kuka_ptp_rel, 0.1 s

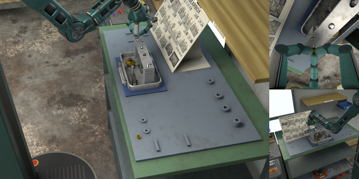R joints -28 26 88 -12 -75 -162, 533 218 1014, 0 1 -100, -99 -16 0, 8, tips 0 -13 135, 10 6 136, -10 6 136. Torso joints 829. Base. Camera 258 -1169 1941, 13 73 -66, 98 -19 -1

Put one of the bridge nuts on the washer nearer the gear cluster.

PTP_REL {A1 -0.14, A2 -0.29, A3 0.04, A4 -0.10, A5 0.22, A6 0.18}
GRIP(0.0)
